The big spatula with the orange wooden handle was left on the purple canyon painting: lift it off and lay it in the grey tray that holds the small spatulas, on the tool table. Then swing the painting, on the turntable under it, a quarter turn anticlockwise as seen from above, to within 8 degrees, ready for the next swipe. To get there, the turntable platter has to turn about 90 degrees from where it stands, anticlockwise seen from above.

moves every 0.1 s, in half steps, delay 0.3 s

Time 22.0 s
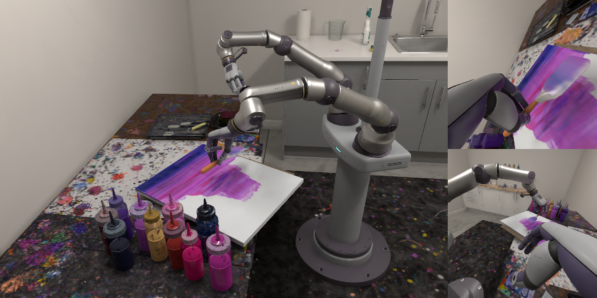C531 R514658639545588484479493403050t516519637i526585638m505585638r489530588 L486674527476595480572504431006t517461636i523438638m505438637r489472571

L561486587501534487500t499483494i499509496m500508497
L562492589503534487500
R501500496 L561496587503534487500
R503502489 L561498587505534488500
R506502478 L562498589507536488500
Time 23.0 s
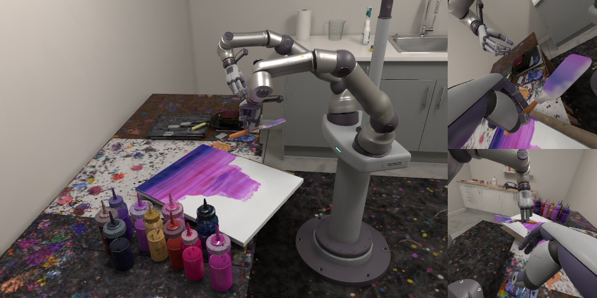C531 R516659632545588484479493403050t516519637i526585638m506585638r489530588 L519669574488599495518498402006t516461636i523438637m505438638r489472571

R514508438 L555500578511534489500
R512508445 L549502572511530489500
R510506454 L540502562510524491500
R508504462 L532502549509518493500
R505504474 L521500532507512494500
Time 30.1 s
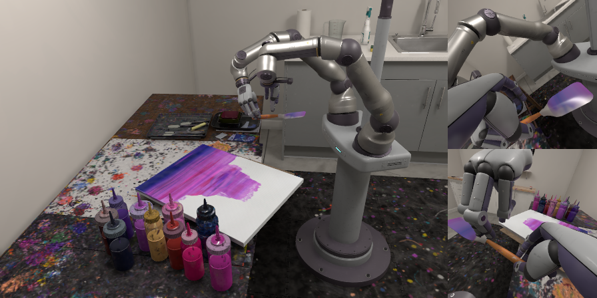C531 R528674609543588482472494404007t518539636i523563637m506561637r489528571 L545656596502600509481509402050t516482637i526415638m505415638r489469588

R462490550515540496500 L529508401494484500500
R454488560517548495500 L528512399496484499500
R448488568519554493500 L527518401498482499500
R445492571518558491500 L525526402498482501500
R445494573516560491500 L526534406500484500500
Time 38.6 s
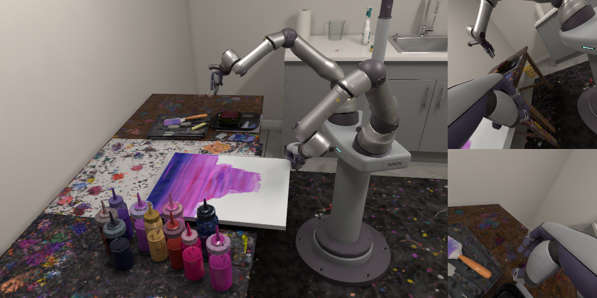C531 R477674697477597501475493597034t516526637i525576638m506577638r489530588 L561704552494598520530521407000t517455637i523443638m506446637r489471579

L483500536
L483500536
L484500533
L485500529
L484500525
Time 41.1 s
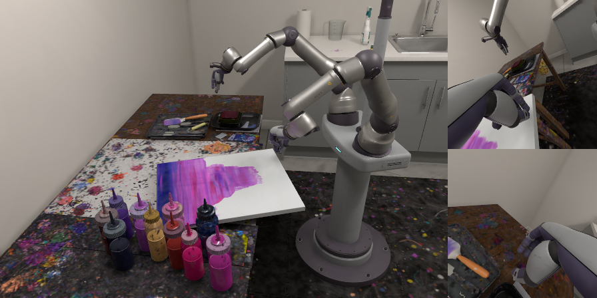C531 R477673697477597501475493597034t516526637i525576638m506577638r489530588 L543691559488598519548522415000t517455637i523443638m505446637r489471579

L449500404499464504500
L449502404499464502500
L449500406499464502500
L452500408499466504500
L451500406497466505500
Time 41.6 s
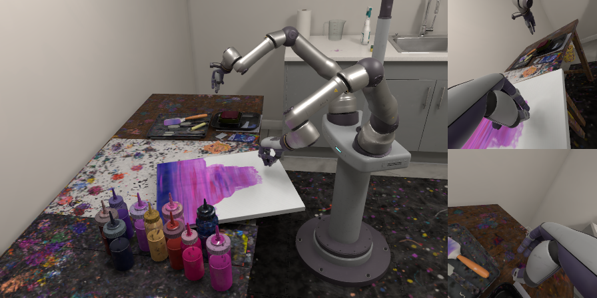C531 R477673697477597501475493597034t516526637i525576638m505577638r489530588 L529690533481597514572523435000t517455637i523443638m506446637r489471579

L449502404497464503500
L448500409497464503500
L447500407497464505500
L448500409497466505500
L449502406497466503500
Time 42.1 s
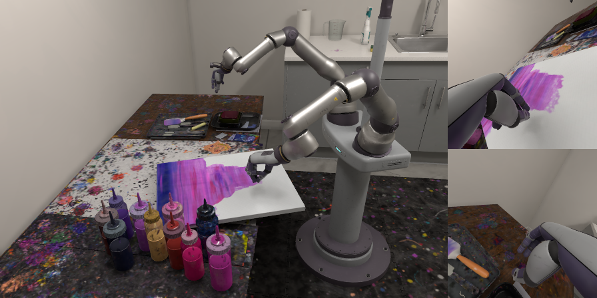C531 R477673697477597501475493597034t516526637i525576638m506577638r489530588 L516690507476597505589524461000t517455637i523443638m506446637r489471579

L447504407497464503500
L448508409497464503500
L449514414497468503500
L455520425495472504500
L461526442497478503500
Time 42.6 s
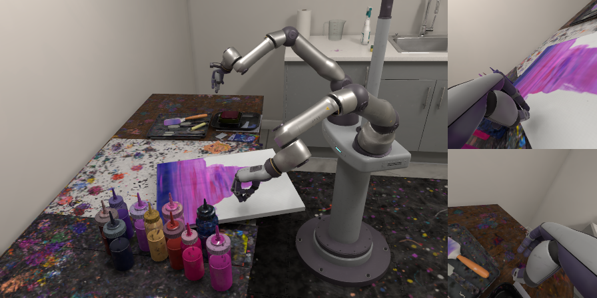C531 R477673697477597501475493597034t516526637i525576638m506577638r489530588 L502691481474596496596526491000t517455637i523443638m505446637r489471579

L468532461497484503500
L477536477496490501500
L483532492498496501500
L489526499
L494518500
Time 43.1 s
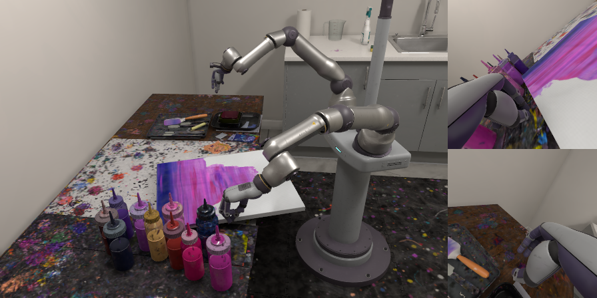C531 R477673697477597501476493597034t516526637i525576638m506577638r489530588 L493698467474596489596527508000t517455637i523443638m505446637r489471579

L498512501
hold
L500500500
hold
hold
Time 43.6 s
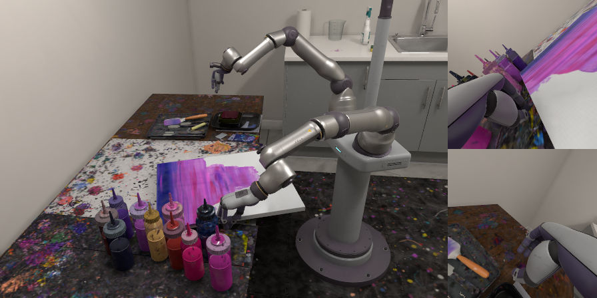C531 R477673697477597501475493597034t516526637i525576638m505577638r489530588 L491702467473596489596528508000t517455637i523443638m506446637r489471579

L497500503
L493500506
L488500510
L487500512
L486500516
L488500518
L494500516
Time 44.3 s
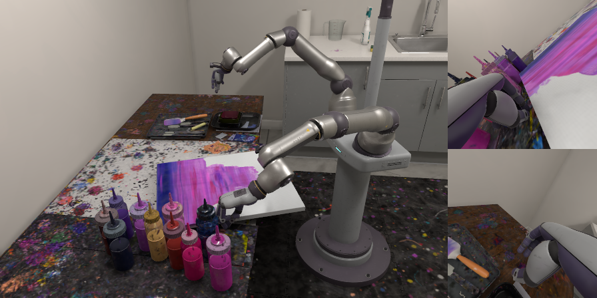C531 R477673697477597501476493597034t516526637i525576638m505577638r489530588 L489702468473596489596527508000t517455637i523443638m506446637r489471579

L498500517
L499500519
L499500519
L499500519
L500500521
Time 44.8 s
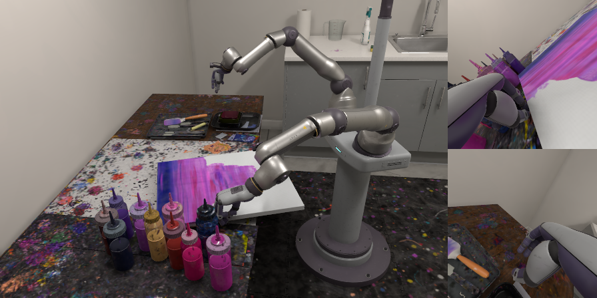C531 R477673697477597501475493597034t516526637i525576638m506577638r489530588 L488702473473596489596528508000t517455637i523443638m505446637r489471579

L501500518
L500500516
L499500511
L500500508
L502498501
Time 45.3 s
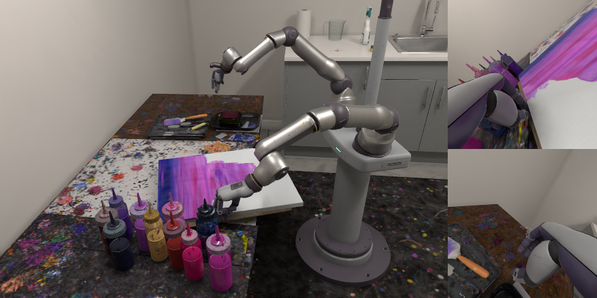C531 R477673697477597501475493597034t516526637i525576638m506577638r489530588 L488702478473596489596528508000t517455637i523443638m506446637r489471579

L507496496
L518496491500502500500
L532494489502506499500
L551494490503510497500
L567496494503514495500
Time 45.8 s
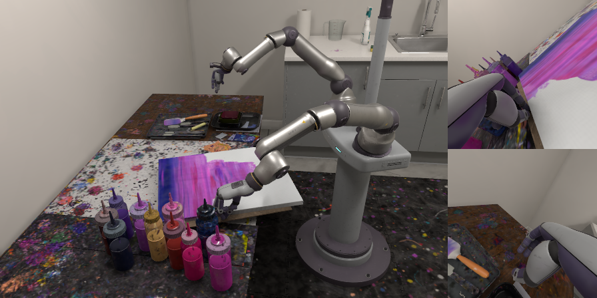C531 R477673697477597501476493597034t516526637i525576638m506577638r489530588 L489702478473596489596528507000t517455637i523443638m506446637r489471579

L581498500505518495500
L586500505507520494500
L591500506507522494500
L589502507507522494500
L586502510507520494500
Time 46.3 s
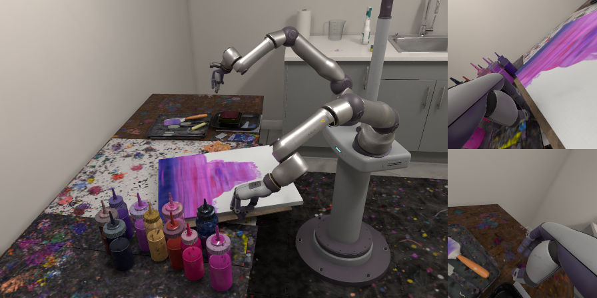C531 R477673697477597501475493597034t516526637i525576638m505577638r489530588 L508701477475597495597524495000t517455637i523443638m506446637r489471579

L578504512507518494500
L564506514505512496500
L547506514503506497500
L532506512
L519504507
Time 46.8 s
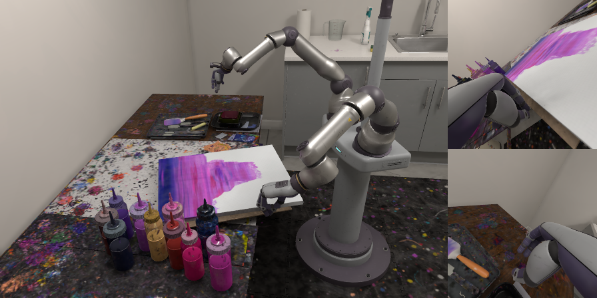C531 R477673697477597501475493597034t516526637i525576638m506577638r489530588 L529702480479598503596522481000t517455637i523443638m506446637r489471579

L509502504
L502502501
hold
hold
L502500501500502500500
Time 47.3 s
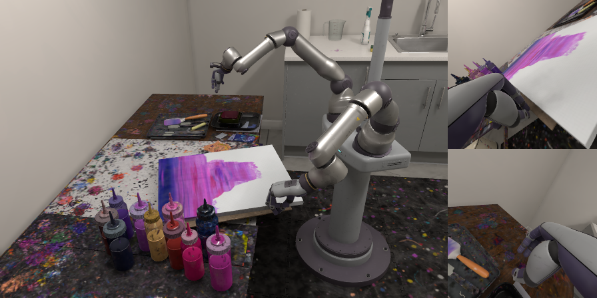C531 R477673697477597501475493597034t516526637i525576638m505577638r489530588 L534702482479598504596521480000t517455637i523443638m506446637r489471579

L505500503
L508500508500502500500
L512500515500502500500
L518500520500504500500
L523500525500506500500
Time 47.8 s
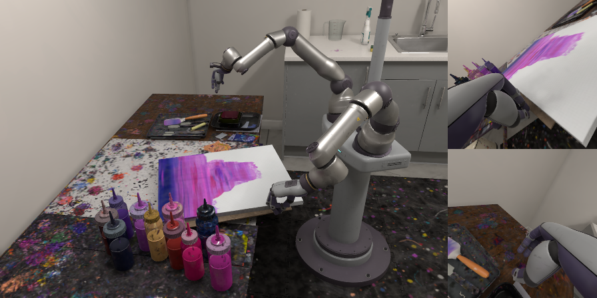C531 R477673697477597501475493597034t516526637i525576638m505577638r489530588 L535703483480598504595521479000t517455637i523443638m506446637r489471579

L526500532500506500500
L528500540502508499500
L529500546502508499500
L529500546499508498500
L526498549500510500500
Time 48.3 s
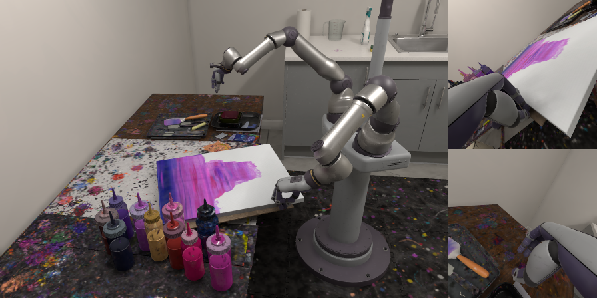C531 R477673697477597501475493597034t516526637i525576638m506577638r489530588 L541702491479598506594521474000t517455637i523443638m505446637r489471579

L523500547500510500500
L522500548502508499500
L517500545502508499500
L514500544502508499500
L514500544499508498500
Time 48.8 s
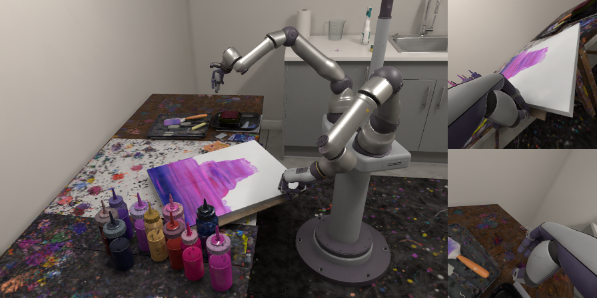C531 R477673697477597501476493597034t516526637i525576638m505577638r489530588 L548702504480598507592521466000t517455637i523444638m506446637r489471579

L512500542499506498500
L509500541500506500500
L506500538500506500500
L504500538502506499500
L504500536502506499500
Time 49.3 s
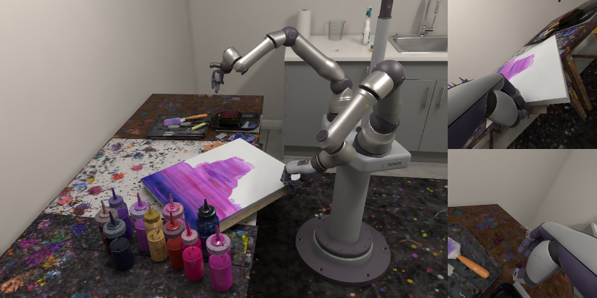C531 R477673697477597501475493597034t516526637i525576638m505577638r489530588 L551702515481598508590521461000t517455637i523444638m506446637r489471579

L503500532500506500500
L500500531500504500500
L500500529500504500500
L501500525500504500500
L501500525502504499500
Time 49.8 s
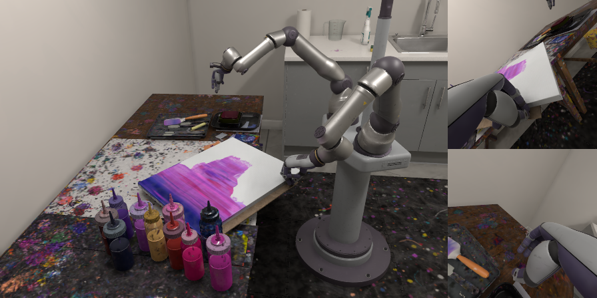C531 R477673697477597501476493597034t516526637i525576638m505577638r489530588 L552702525481598509588521456000t517456637i523444638m506446637r489471579

L500500523502504499500
L500500521500504500500
L497500519
L498500517500502500500
L500500515
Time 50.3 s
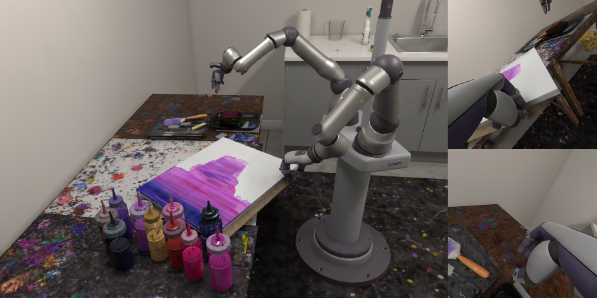C531 R477673697477597501475493597034t516526637i525576638m505577638r489530588 L552702531482598510586521453000t517456637i523444638m505446637r489471579

L497500513500502500500
L497500511
L498500509500502500500
hold
hold
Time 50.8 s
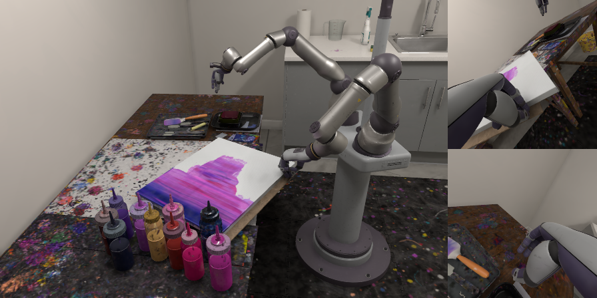C531 R477673697477597501475493597034t516526637i525576638m506577638r489530588 L551702535482598510585520452000t517456637i523444638m505446637r489471579

hold
L503498497t500499499i500499500m500498500r500500501
L507492496t500509500i501490501m500488501r500499504
L511484493t500520501i502478501m500479501r500498508
L511476489t500522501i502479500m500477500r500498508
L510462483i501485499m500484500
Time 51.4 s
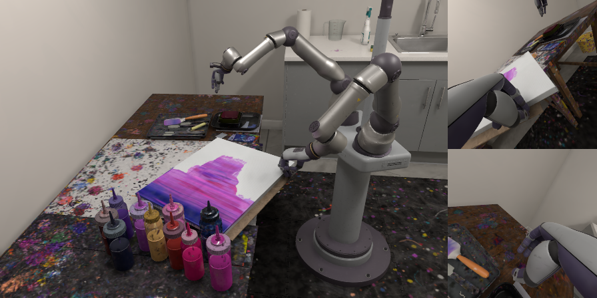C531 R477673697477597501475493597034t516526637i525576638m505577638r489530588 L552702535482598510585521451000t516457636i523441638m506442637r489471580

L505452480i501492499
L496442478i500497500m500497500r500500501
L490434478i500499500
L489430476
L487430477
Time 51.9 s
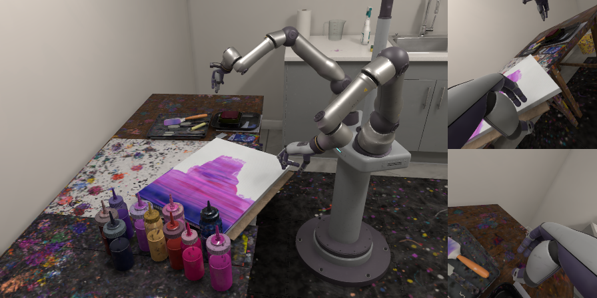C531 R477673697477597501475493597034t516526637i525576638m505577638r489530588 L554691531482598510585521451044t516478637i525418638m505418638r489469588

L488436478
L491446482
L492462488
L496476493501500502500
hold
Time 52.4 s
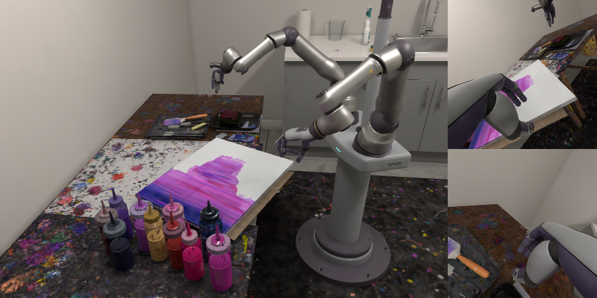C531 R477673697477597501475493597034t516526637i525576638m505577638r489530588 L551672525482598510585520451044t516479637i525418638m505418638r489469588

L499498498
hold
hold
L500500500
hold
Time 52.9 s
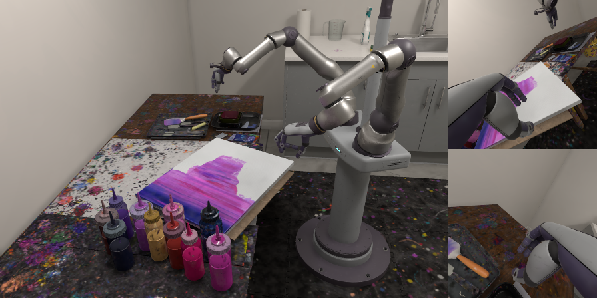C531 R477673697477597501475493597034t516526637i525576638m505577638r489530588 L550670524482598510585521451044t516479637i525418638m505418638r489469588

hold
hold
hold
hold
hold
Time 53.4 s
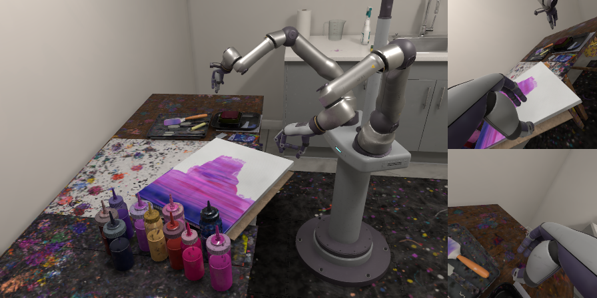C531 R477673697477597501475493597034t516526637i525576638m505577638r489530588 L550670524482598510585521451044t516479637i525418638m505418638r489469588

done
